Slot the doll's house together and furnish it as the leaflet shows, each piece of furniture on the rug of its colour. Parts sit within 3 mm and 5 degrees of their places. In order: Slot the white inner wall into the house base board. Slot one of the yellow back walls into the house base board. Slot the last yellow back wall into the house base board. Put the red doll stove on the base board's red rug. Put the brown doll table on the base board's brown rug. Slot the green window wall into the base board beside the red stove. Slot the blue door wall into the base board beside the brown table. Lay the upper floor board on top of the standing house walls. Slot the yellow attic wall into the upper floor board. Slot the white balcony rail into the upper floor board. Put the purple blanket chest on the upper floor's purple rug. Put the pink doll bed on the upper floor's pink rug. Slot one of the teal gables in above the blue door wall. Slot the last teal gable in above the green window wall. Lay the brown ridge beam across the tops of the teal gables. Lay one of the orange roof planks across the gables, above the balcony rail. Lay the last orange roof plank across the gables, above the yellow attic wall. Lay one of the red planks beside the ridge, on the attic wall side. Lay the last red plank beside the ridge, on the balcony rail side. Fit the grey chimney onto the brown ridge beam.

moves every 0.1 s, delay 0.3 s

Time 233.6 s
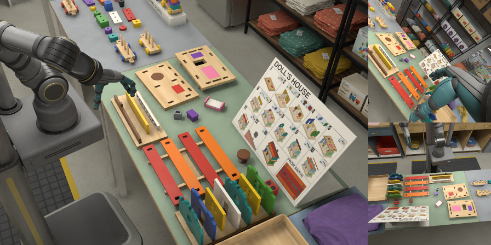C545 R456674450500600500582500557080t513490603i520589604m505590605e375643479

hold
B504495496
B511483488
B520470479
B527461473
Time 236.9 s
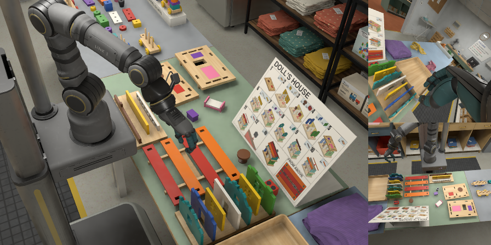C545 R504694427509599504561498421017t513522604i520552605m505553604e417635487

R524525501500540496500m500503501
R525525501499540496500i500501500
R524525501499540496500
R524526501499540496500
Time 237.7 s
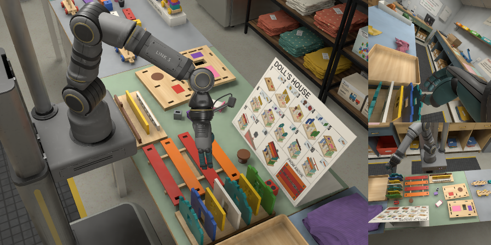C545 R520712427516598493471498404017t512524605i520554605m505554605e450640477

R524540501499539497500
R522549501499536497500
R519554501498531497500
R514551501499522498500
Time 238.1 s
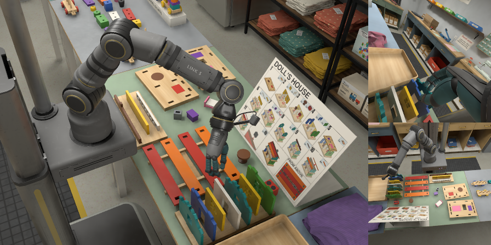C545 R528722427514598484432498427017t512524605i520554605m505554605e468651474

R508541501499513499500
R503525501
R501512501500502499500
hold
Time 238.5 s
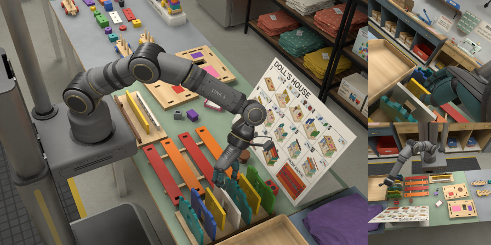C545 R533738427510597479412499453017t512524605i520554605m505554605e481666471

R500501500
hold
hold
R500507500
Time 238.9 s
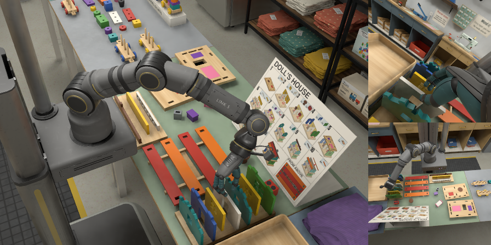C545 R534743428510597478410499456017t512524605i520554605m505554605e482668471

R500514500
R500519500
R500518500
R499513500
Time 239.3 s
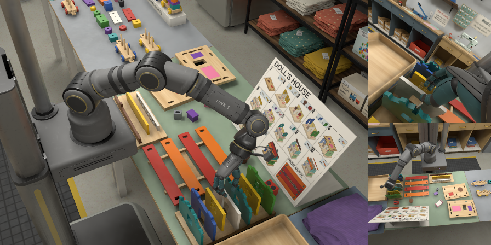C545 R534745427510597478410500455017t512524605i520554605m505554605e482669471

hold
hold
Rt500504500i500498500m500497500
Rt500506500i500495500m500495500
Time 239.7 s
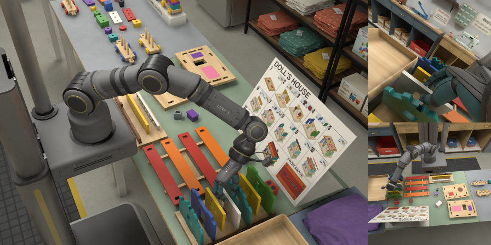C545 R534750427510597478410500455017t512524605i520554605m505554605e483671471

Rm500495500
Rt500505500i500495500m500495500
Rt500505500i500495500m500495500
Rt500501500i500495500m500499500
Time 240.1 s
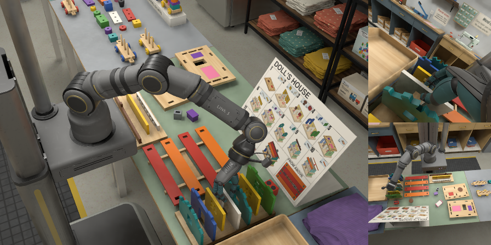C545 R533750427510597478410500455009t512529605i520551605m505550605e483671471

Rt501504499i499499500m500498499
Rt501507497i499498499m500497498
Rt501508497
Rt501508498i499496499m500496499
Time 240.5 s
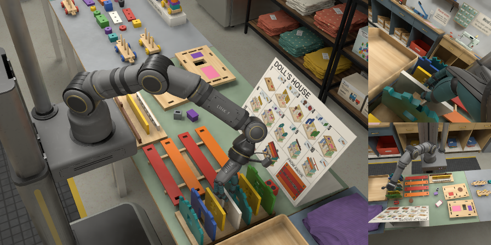C545 R533750427510597478410500455006t512529605i521548606m505548606e483671471

hold
hold
hold
hold
R501492500
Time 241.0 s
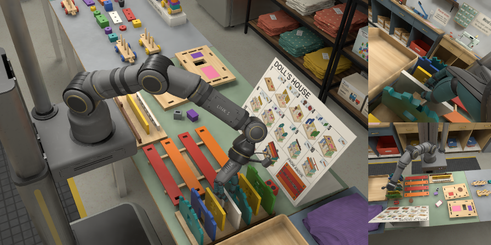C545 R533750427510597478410500455005t513530605i520548606m506548606e483671471

R501483500
R500470500
R500458500e490483499
R500443500
R500431500
R499423503500498500500
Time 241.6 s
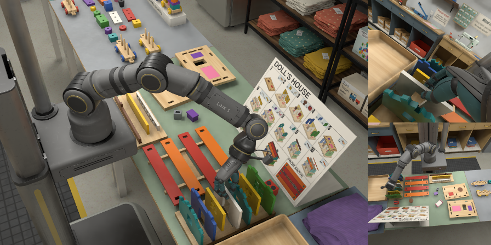C545 R534746427510597478410500455005t513530605i520548606m506548606e482669471

R498423508500494500500
R497437521500483501500
R496456534500473501500
R495476543500465501500
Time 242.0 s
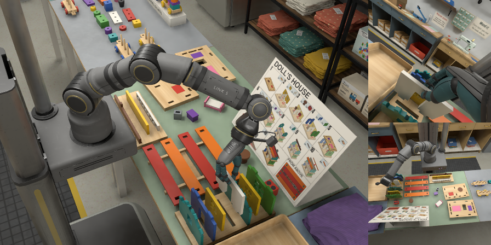C545 R534722428511597479411500454005t513530605i520548606m506548606e476659473

R494489547500462500500
R494498547500460500500
R494503548500460500500
R494506548500460500500
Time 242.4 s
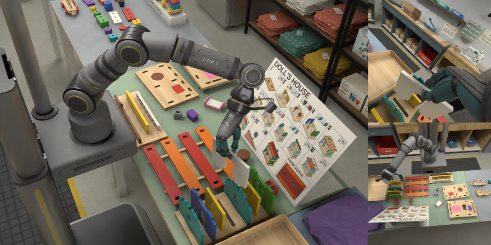C545 R533709436515597482424500435005t513530605i520548606m506548606e468650478

R494508548501460500500
R494509548501460500500
R495509547501460500500
R495509548500460500500
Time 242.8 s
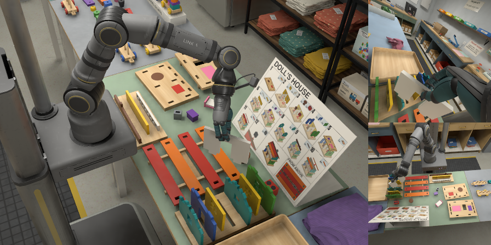C545 R531709452522597490460500408005t513530605i520548606m506548606e454641483

R495509547500460500500
R494510547500460500500t500507498m499496498
R493510546500460500500
R492510546501460501500
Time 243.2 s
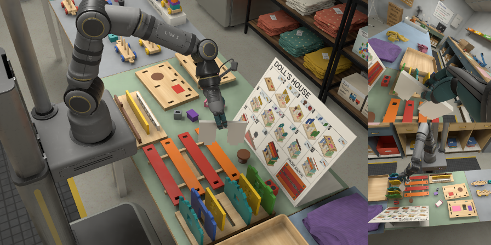C545 R529712469524597502510500400005t513530605i520548606m506548606e440636487

R492510547501460501500
R492509546501461500500
R491509546500461500500
R490509545500460500500
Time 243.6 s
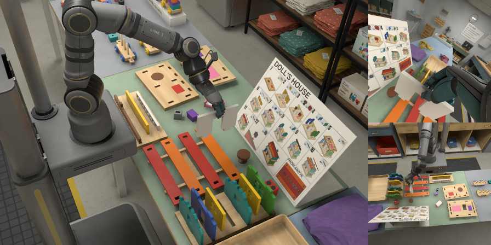C545 R527716485520597513552500415005t512530605i520548606m505548606e432635488

R489510545500460500500
R489510545501460500500
R488510545501460500500
R488509544501461500500
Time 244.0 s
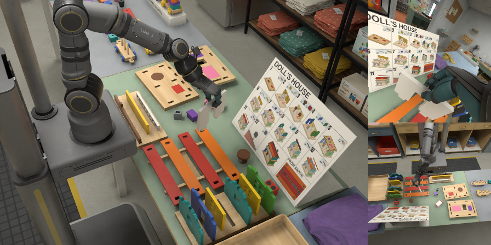C545 R524719498513597519581501441005t512530605i520548606m505548606e428635488

R487509543500461499500
R486509542500462500500
R485510541500463500500
R485509542500462500500
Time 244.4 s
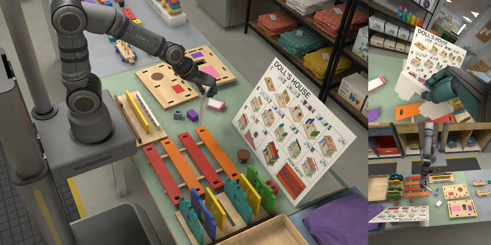C545 R519722515502597524599502487005t512530605i520548606m505548606e429635486

R484508544500461499500
R483508546501460499500
R481508546501459499500
R480508546501459499500
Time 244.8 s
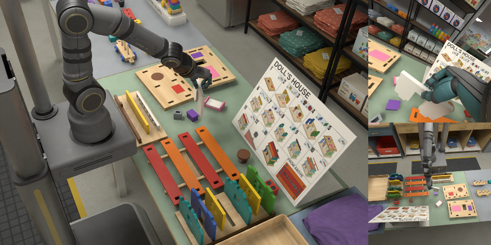C545 R513726528491597522596502528005t512530605i520548606m505548606e433635488

R479509545501459500500
R478509544501460500500
R477510544501460500500
R476510544501460500500
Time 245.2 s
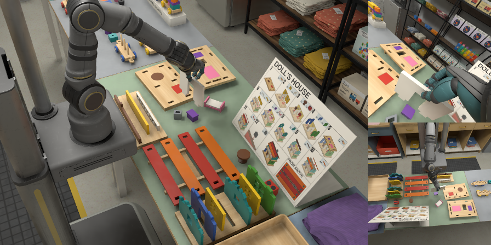C545 R508728541484597518578502563005t512530605i520548606m505548606e438636492

R476510544500460500500
R476510544500460501500
R476510544500460501500
R476510544500460501500
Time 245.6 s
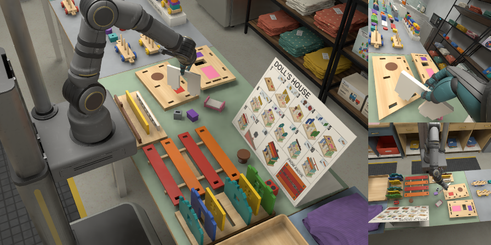C545 R500731555478597509542501591005t512530605i520548606m505548606e445639500

R475511544501460500500
R476513542501462500500t499507498i500496498
R477515540501464500500
R481517533500470500500
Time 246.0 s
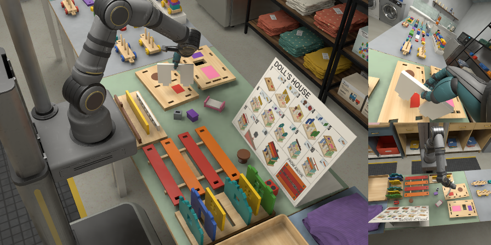C545 R492735569475597498498502600005t512530605i520548606m505548606e453645510

R486519524500478500500
R492515514500487500500
R496509506
hold
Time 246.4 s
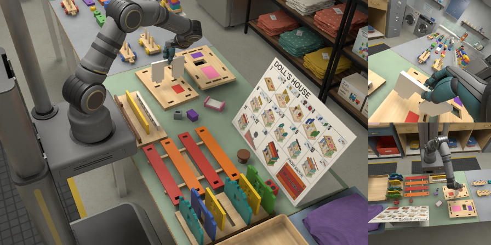C545 R485740582478597489458501591005t511530605i520547605m505548606e459654520

hold
hold
hold
hold
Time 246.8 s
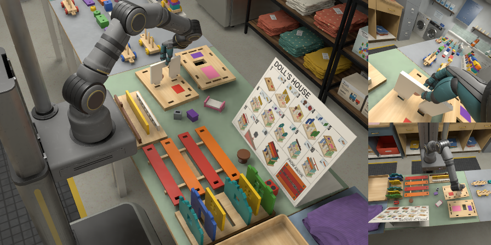C545 R483744586480597486448501586005t511530605i520547605m505548606e460659524

R501499499
Rt501507498i499498499
hold
R501499499
hold
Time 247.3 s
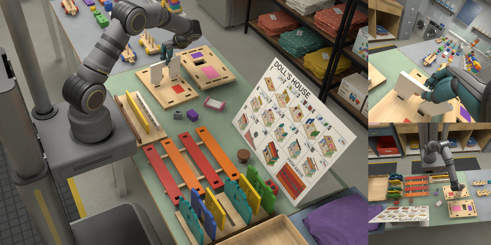C545 R483744586480597486448501586005t511530605i520547605m505548606e460659524

hold
R500503498501500499500
R499506497502501498500
R499506497
R500503498501501498500
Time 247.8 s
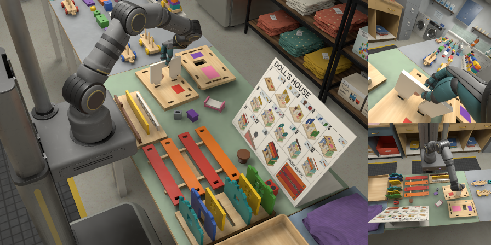C545 R483744586480597486448501586005t512530605i520548605m505548606e460659524

hold
hold
hold
R500500499
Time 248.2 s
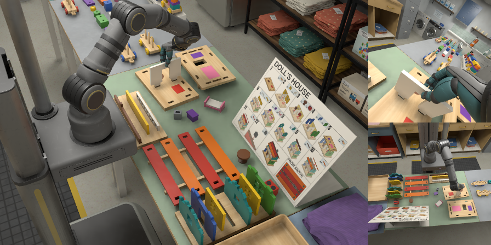C545 R483745585481598488449501586005t512530605i520548605m505548606e460658523

R500501499
R500503499
R500505499
hold
hold
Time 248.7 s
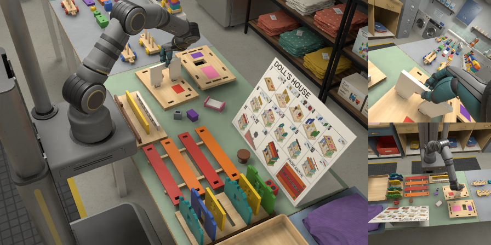C545 R483746585482598488449501586005t512530605i520548605m505548606e460658523

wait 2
R500500500
R500502500
R500504500
R500505499
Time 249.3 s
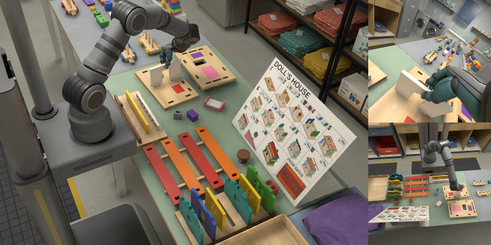C545 R483747585482598488449501586005t512530605i520548605m505548606e460659524

R500505499
R500505499500500499500
R500504500
hold
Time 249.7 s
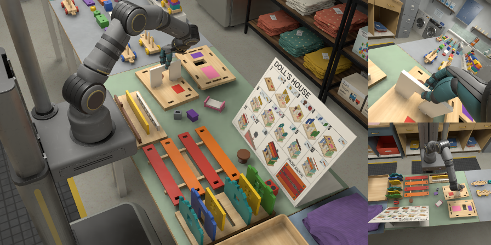C545 R482749585482598488449501586005t512530605i520548605m505548606e461659524

hold
R501500499
hold
Rt502507498
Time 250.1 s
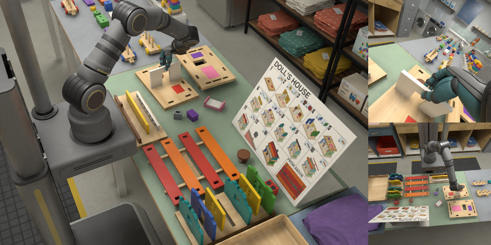C545 R482750586483598488449502586005t512530605i520548605m505548606e461660524

Rt501506499i500498500m500497499
Rt500502500i500499500m500499500
Rt499499500i500501500m500501500
Rt500499500m500501500
Rt500498500i500502500m500502500
Rt500498500i500503500m500503500
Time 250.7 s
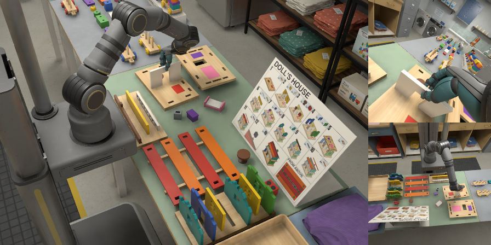C545 R483750585483598488449502586007t512529605i520549605m505549606e461660524

Rt500494500i500506500m500506500
Rt500496499i500504500m500504499
hold
Rt501500499
hold
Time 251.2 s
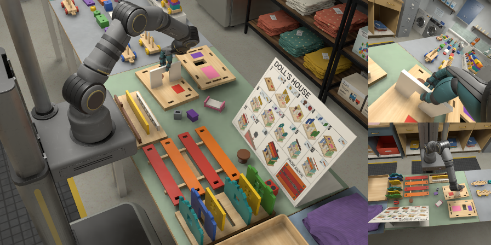C545 R483750585483598488449502586015t512525605i520553605m505553606e461660524

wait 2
R500488499
R501475496500501500500
R505465480500505500500
R511463460499511499500
R516470439499517498500
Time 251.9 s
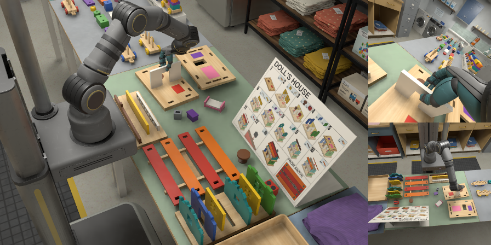C545 R483748585483598488450502586017t513525604i520554605m505554605e460658524

R519480425499521497500
R521490418499523497500
R522496414499524497500
R522499414499524497500
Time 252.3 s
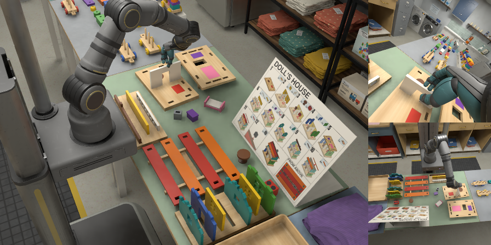C545 R486738573483598490461503592017t513525604i520554605m505554605e455647512

R522501414499524497500
R521501414499524497500
R522501414499525497500
R522501414499525497500
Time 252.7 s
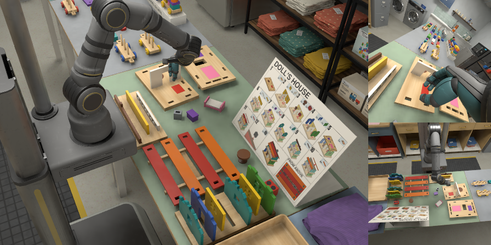C545 R492736549484599493484504599017t513525604i520554605m505554605e451641502

R522501414498524497500
R521501414498524497500
R521501414498524497500e506501488
R522501414498525496500e511504490
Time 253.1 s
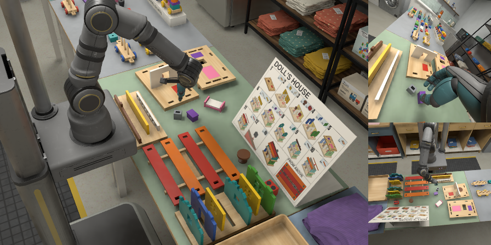C545 R499737522486599497511504599017t513525604i520554605m505554605e447638492

R522501414498524496500
R522501414499524496500
R522501414499524496500
R522501414499525497500
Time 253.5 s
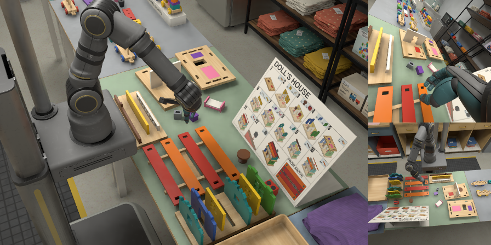C545 R506737494489599499538505592017t513525604i520554605m505554605e448638488

R522501414498525497500
R521502415498525497500
R521502416498524496500
R521504419499523496500
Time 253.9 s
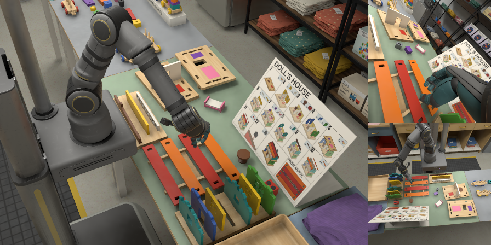C545 R514737466493600501562503579017t513525604i520554605m505554605e456642483

R520507425499522496500
R516513442499517497500e522526476
R511516460499512498500
R506514479
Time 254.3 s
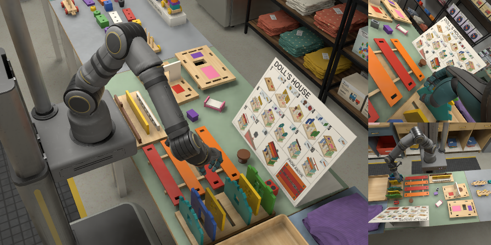C545 R521738436497600501582502557017t513525604i520554605m505554605e467651472

R503508491499503499500
hold
hold
hold
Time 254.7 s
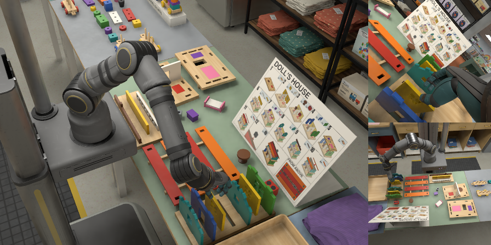C545 R524742423499600501589500546017t513525604i520554605m505554605e471656468

hold
hold
hold
R501500502
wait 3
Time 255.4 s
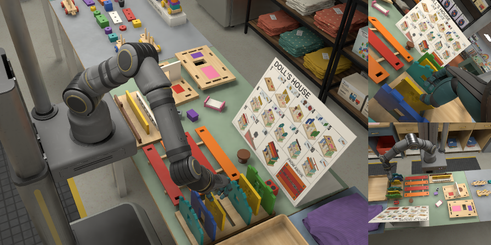C545 R525743422500600500589500545017t513525604i520554605m505554605e472657468

hold
R500506500
R500513500
R500519500
R500519501501501499500
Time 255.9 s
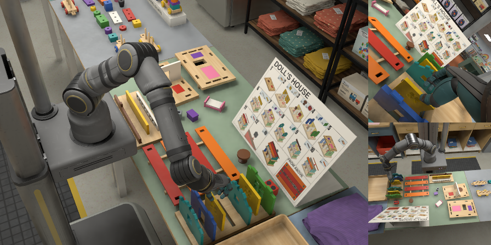C545 R525743423500600500589500545017t513525604i520554605m505554605e472656468

R500513501
R500507501
R500503500500500500500
Rt500502500i500497500m500497500
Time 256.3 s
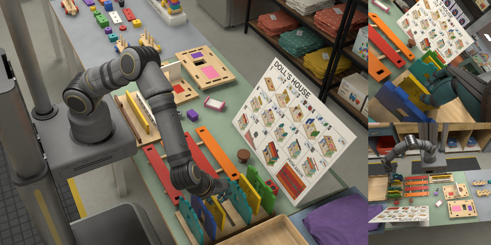C545 R525749423500600501590499544017t513525604i520554605m505554605e473659466

R500500500t500504500i500495500m500495500
Rt500504500i500494500
Rt500504500i500494500m500495500
Rt500504500i500494500m500495500
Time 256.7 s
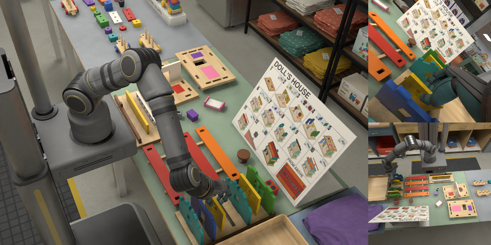C545 R525750423501600501590499544015t513525604i520553606m505553605e473659466

Rt500502500i500494500m500495500
Ri499498499m500499499
Rt500506498i499497498m500499498
Rt501508497
